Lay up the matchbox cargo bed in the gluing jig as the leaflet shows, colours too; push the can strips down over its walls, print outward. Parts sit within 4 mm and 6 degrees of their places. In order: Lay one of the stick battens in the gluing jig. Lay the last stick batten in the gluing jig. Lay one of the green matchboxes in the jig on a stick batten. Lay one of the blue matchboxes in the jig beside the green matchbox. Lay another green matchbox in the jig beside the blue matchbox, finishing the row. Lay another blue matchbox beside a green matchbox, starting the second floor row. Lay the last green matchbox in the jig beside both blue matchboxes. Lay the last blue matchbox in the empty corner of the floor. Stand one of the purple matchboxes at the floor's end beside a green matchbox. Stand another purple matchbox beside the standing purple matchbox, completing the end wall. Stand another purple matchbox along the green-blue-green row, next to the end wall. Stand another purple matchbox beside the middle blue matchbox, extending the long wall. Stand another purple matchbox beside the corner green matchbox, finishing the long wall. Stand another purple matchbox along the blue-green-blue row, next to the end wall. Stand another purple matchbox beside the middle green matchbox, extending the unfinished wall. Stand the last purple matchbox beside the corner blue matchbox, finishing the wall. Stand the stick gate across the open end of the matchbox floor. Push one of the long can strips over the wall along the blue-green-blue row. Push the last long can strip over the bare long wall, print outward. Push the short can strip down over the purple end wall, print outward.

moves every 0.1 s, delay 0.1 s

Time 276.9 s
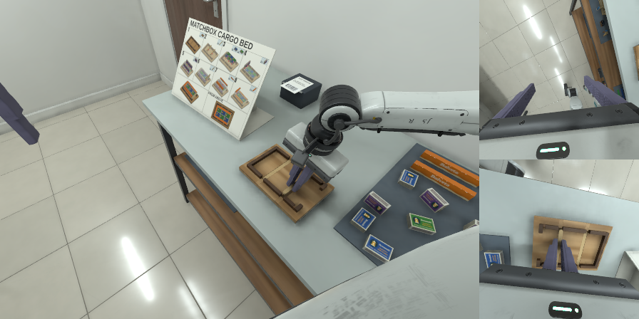C548 R538621336491599511438486577009e614542304 L408557307500600500593500537128e385502236 E478548

R500505501
R499503500
R500502500
R500502499
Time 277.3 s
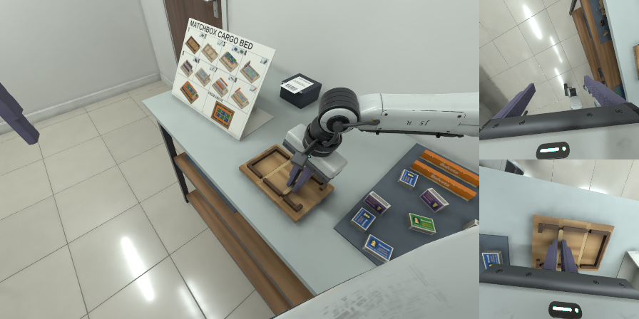C548 R539622337491599511438486577010e614542304 L408557307500600500593500537128e385502237 E478548

hold
R500502499499500500500
R500503499496500498500
R500504499493500496500
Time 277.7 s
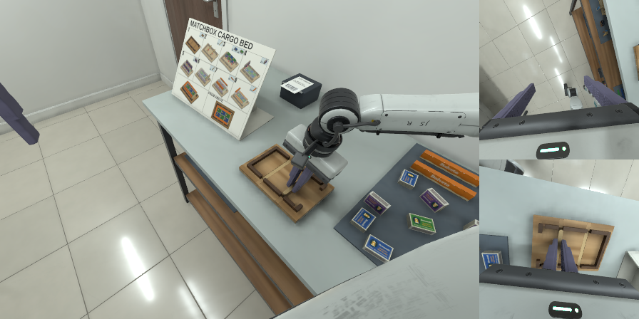C548 R539622337491599511438486577009e614542304 L408557307500600500593500537128e385502236 E478548

R499504500491500496500
R499503500492500497500
R500503500496500498500
R500504500
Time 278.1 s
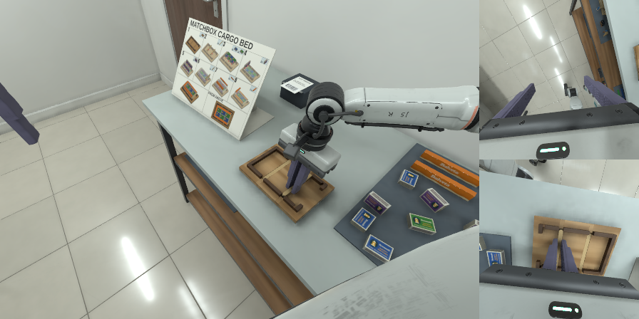C548 R538624336496600500438497578009e609543309 L408557307500600500593500537128e385502236 E478548

R501503501
R501501501500500500500
hold
R502501501
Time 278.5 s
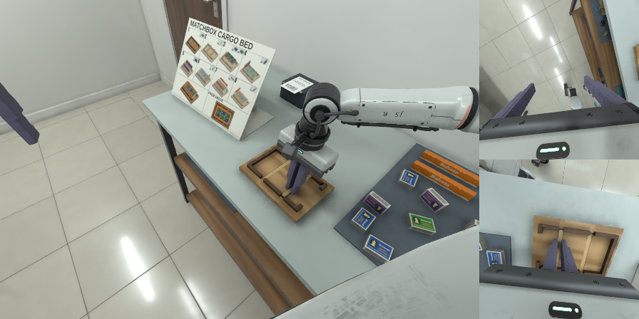C548 R539625336497600498438500578009e609544309 L408557307500600500593500537128e385502236 E478548

R501501501501500498500
R501502501502500497500
R501501501502500498500
hold
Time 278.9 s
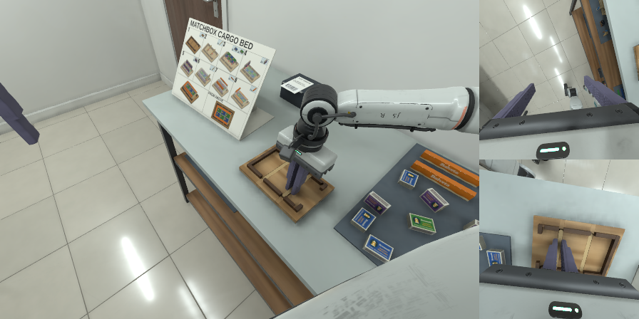C548 R539626336499600499437500578009e608544310 L408557307500600500593500537128e386502236 E478548

hold
R501500501500500500507
hold
hold
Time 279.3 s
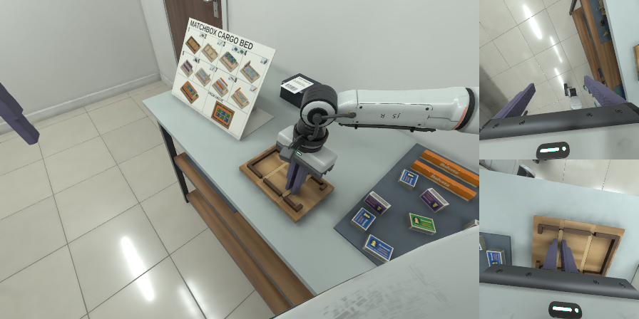C548 R539626336499600499437500578009e608544310 L408557307500600500593500537128e386502236 E478548

hold
hold
hold
R500496500
R500488500
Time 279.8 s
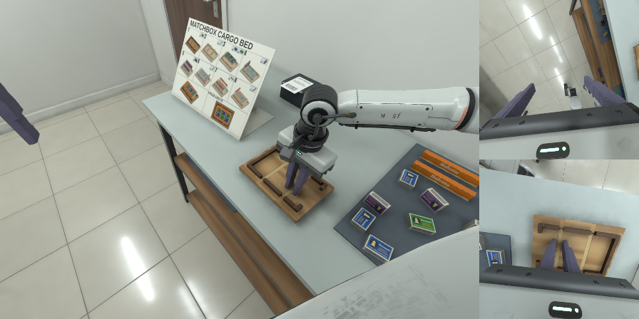C548 R539626337500600500437500578016e608544310 L408557307500600500593500537128e385502236 E478548

R500478500
R500470500e502486500
R500470500e502486500
R500477500
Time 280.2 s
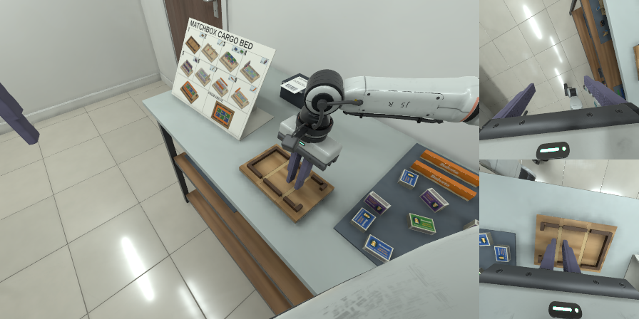C548 R539617337499600500437500578016e609541309 L408557307500600500593500537128e385502236 E478548

R500486499
hold
R500499500
hold
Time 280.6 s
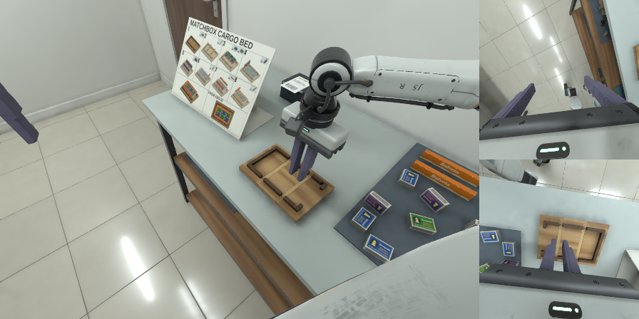C548 R539609336500600500437500578016e609538309 L408557307500600500593500537128e386502236 E478548

hold
B499500496
B499500484
B500500467
L502500501 B501500452
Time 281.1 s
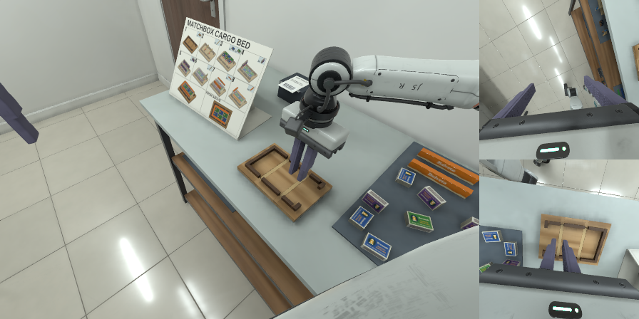C548 R539609337500600500437500578016e609538309 L408557307500600500593500537128e386502237 E478548

R502501500 B500500441
L501500501 B500500436
B500500436
B500500441
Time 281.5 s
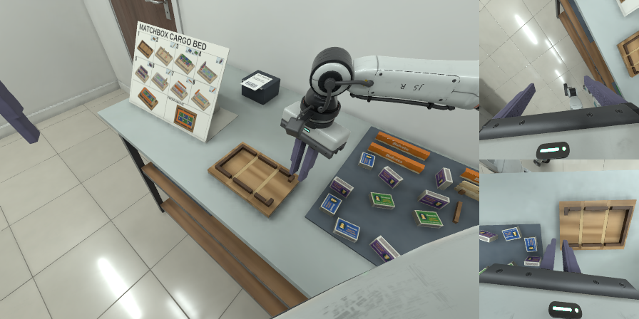C548 R539610336500600500437500578016e612538306 L408557307500600500593500537128e386502240 E478548

B500500450
B500500464
R499500500 L499500499 B500500481
hold
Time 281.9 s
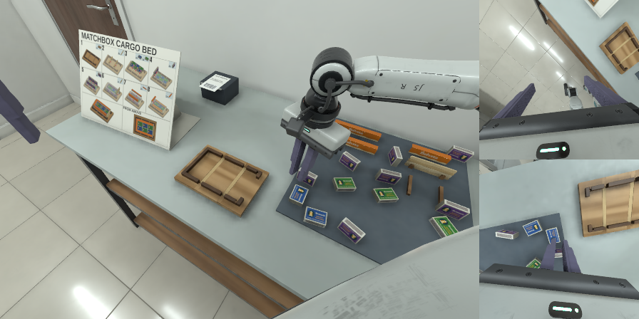C548 R539610336499600500437500578016e609538309 L408557307500600499593500537128e386502237 E478548

R498499500 L498500499
hold
hold
hold
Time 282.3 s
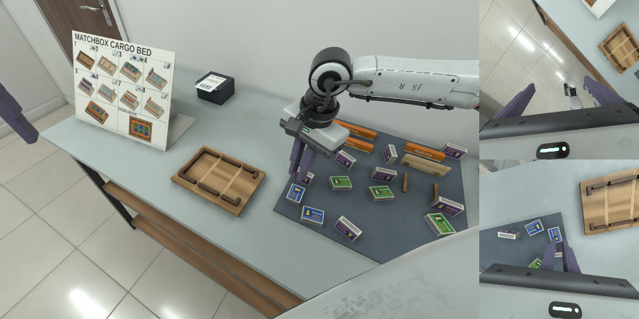C548 R539609336500600500437500578016e609538309 L408557307500600500593500537128e386502236 E478548

R508501501500504500533
R517501503500509500500
R528502505500515500500
R537503507500521500500
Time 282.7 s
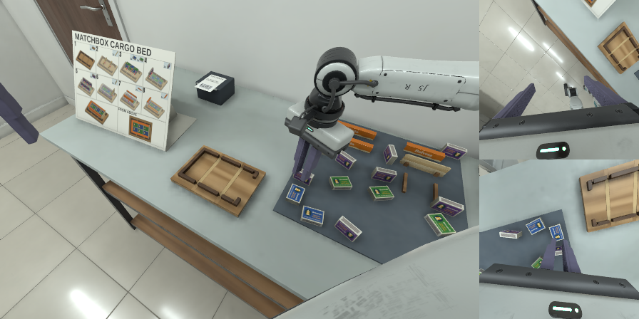C548 R542610337500600500443500582016e612538307 L408557307500600500593500537128e386502236 E478548

R543504508500524500500
R546504508500525499500
R545506509500525499500
R541510508500523500500
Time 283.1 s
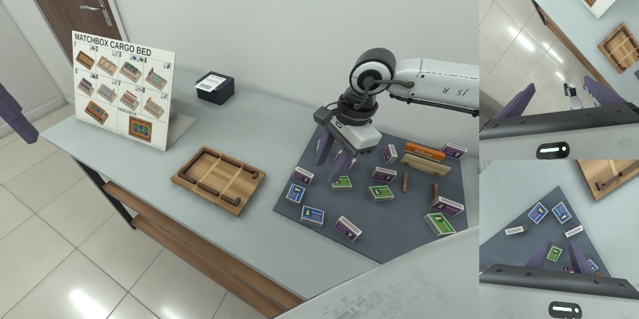C548 R561611340500600500474500597049e621537297 L408557307500600500593500537128e385502236 E478548

R529518505500515500500
R516525503500506499500
R506524501
R501518500
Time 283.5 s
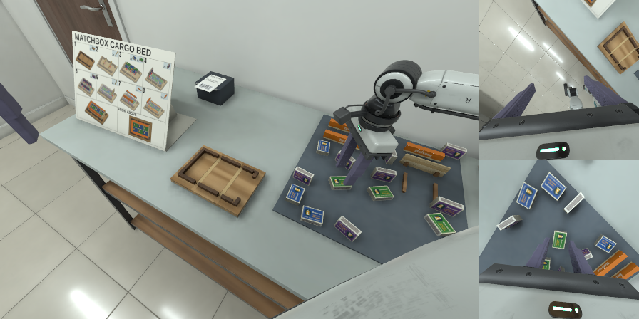C548 R574619343500600499498501600049e626538290 L408557307500600500593500537128e385502236 E478548

R500509500501500500500
hold
hold
hold
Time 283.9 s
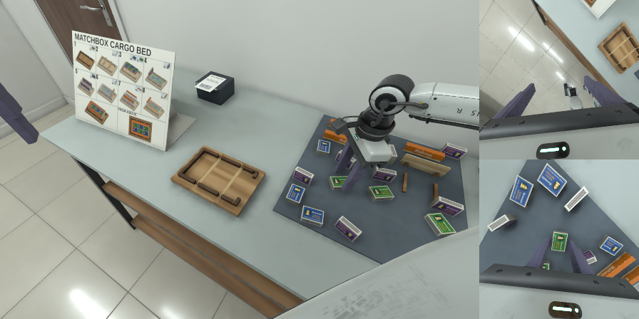C548 R574624343500600500498500600049e625539291 L408557307500600500593500537128e385502236 E478548

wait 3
R499503500
R499507501
R499508501
R499507500
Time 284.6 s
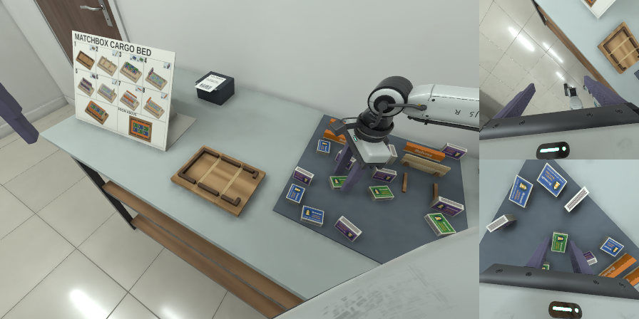C548 R574625343500600500498500600049e625539291 L408557307500600500593500537128e386502236 E478548

hold
hold
R500500500500500500484
hold
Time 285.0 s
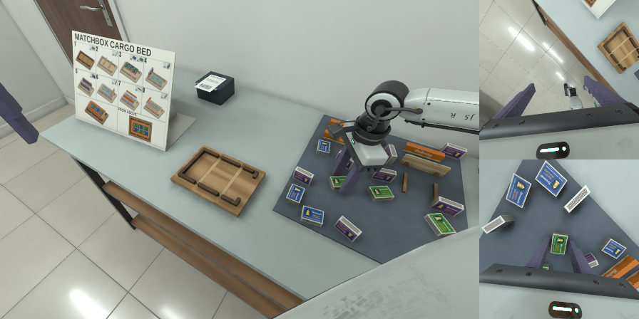C548 R574627343500600500498500600049e625539292 L408557307500600500593500537128e386502236 E478548

hold
hold
hold
hold
R500490500
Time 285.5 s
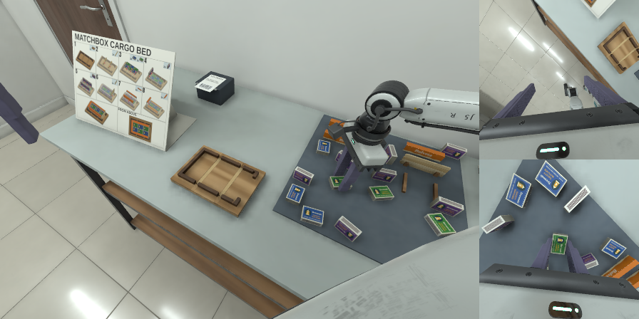C548 R574627343500600500498500600036e625539292 L408557307500600500593500537128e386502236 E478548

R500479500
R497469500
R491463502
R475472505499504500500
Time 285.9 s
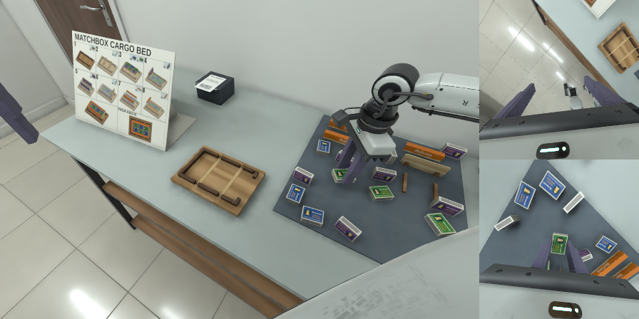C548 R573616343500600500498500600036e626538291 L408557307500600500593500537128e385502236 E478548

R458485507499507500500e479499530
R449494509500509500500e471500535
R446498509500510500500e466502536
R446501508500509500500e462502535
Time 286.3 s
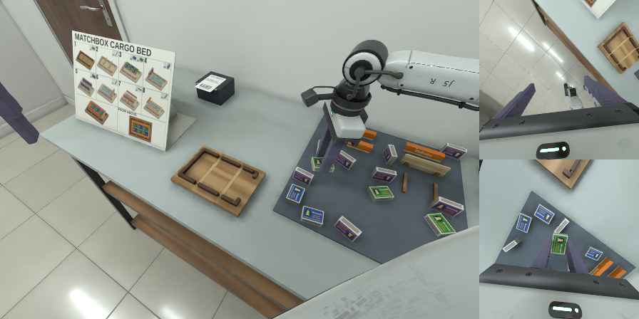C548 R557610346500600500507500600036e617538301 L408557307500600500593500537128e386502236 E478548

R446501509501509500500
R445500510501510501500
R445500509500510501500
R446500509500509500500
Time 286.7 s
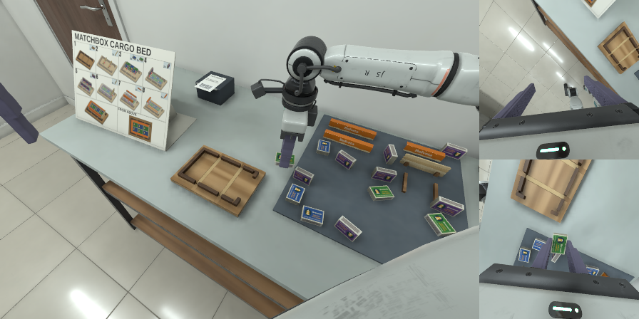C548 R530610351500600500524500597036e599539316 L408557307500600500593500537128e386502236 E478548

R446500509501509500500
R446500509501510501500
R446500509501510501500
R446500509501509501500
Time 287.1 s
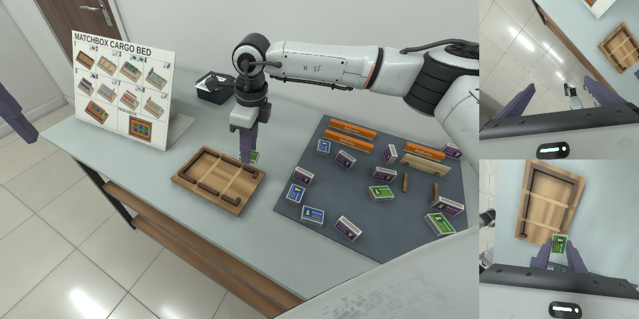C548 R506610355500600499538500592036e577540325 L408557307500600500593500537128e386502236 E478548

R447501509501509501500
R454507508501508500500
R463515507501506500500
R478519505
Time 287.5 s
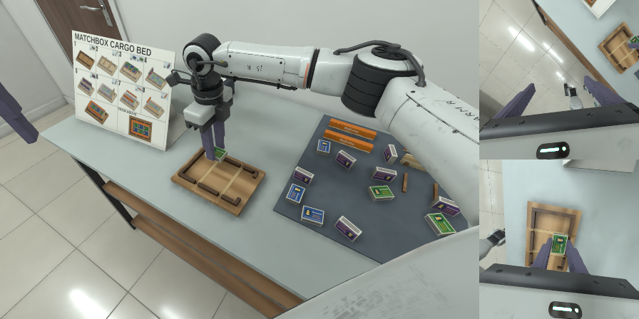C548 R484612358501600500550500587036e554541326 L408557307500600500593500537128e386502236 E478548

R493519503
R499512501
R501504500500500501500
hold
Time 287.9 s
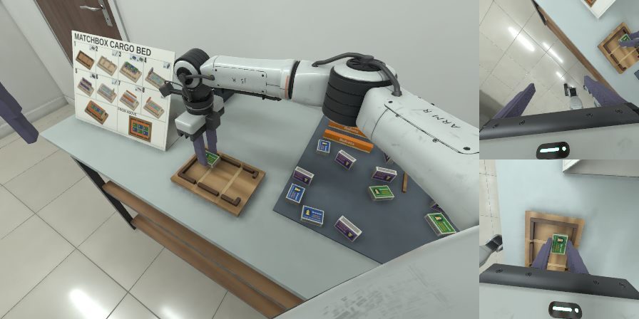C548 R480618359500600500551500586036e546544325 L408557307500600500593500537128e385502236 E478548

hold
hold
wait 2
R499504500
R498508500
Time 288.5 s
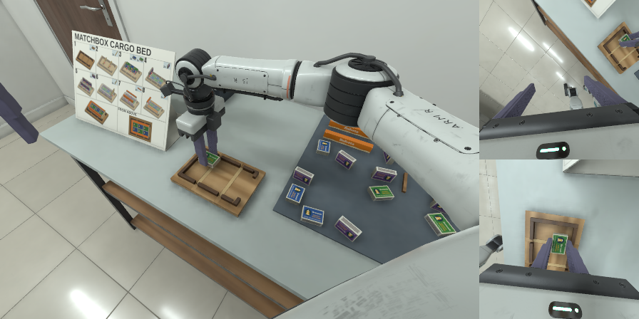C548 R480619359500600500551500586036e547545325 L408557307500600500593500537128e386502236 E478548

R498509500
R500508501
R500507500
R500505500
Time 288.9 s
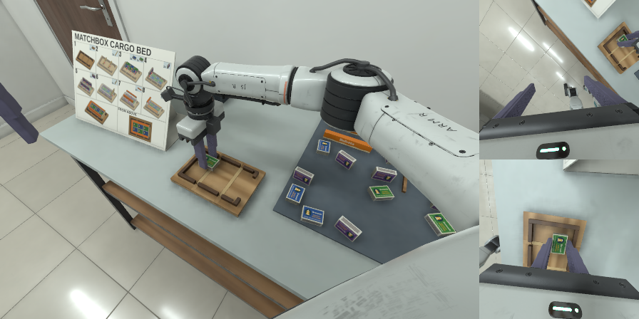C548 R480622359500600500551500586036e546546325 L408557307500600500593500537128e386502236 E478548

R500503500
hold
hold
R500501500500500500505
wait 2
